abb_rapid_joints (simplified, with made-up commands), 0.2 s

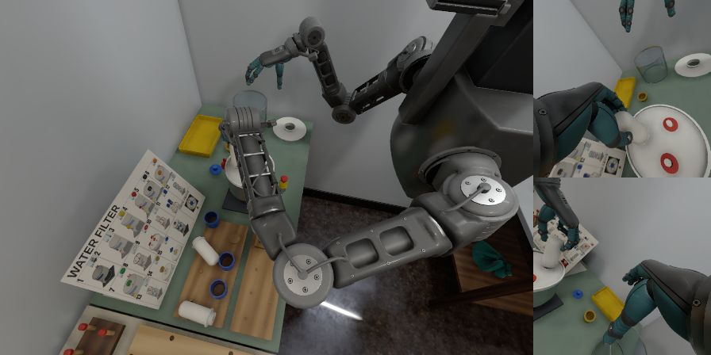R joints 20 17 5 131 33 -99 -3, 509 -244 1114, 24 9 -97, 91 33 25, 96, tips 15 -12 123, 21 106 124, 4 106 125, -13 107 122. L joints 74 34 -73 101 71 -64 12, 548 19 1051, 0 1 -100, -61 79 1, 37, tips 16 -23 124, 23 -75 125, 6 -76 125, -10 -40 61. Torso joints 392. Base. Camera 374 519 1638, 8 -56 -82, -98 -19 3
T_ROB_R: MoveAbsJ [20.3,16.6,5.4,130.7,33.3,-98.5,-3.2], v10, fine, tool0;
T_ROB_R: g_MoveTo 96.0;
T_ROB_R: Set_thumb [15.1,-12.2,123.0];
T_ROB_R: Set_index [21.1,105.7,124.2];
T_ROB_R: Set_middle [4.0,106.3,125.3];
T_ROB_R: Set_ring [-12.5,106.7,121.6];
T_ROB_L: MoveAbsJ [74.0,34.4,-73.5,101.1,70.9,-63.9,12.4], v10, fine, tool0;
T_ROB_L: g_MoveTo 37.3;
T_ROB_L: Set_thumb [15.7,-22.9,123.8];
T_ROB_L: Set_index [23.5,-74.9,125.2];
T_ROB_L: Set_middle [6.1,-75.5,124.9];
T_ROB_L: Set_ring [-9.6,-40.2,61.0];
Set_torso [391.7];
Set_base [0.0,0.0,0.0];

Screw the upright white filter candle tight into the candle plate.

T_ROB_R: MoveAbsJ [20.3,16.6,5.3,130.7,33.3,-98.6,-3.2], v10, fine, tool0;
T_ROB_R: Set_thumb [14.9,-12.0,123.1];
T_ROB_R: Set_ring [-12.6,106.7,121.6];
T_ROB_L: MoveAbsJ [73.4,31.8,-70.8,91.9,89.0,-66.3,-21.4], v200, fine, tool0;
T_ROB_L: g_MoveTo 22.3;
T_ROB_L: Set_thumb [15.7,-36.0,120.8];
T_ROB_L: Set_index [22.5,-67.3,124.1];
T_ROB_L: Set_middle [6.2,-68.2,123.1];
T_ROB_L: Set_ring [-9.6,-40.2,59.4];
Set_base [-0.3,0.1,0.0];
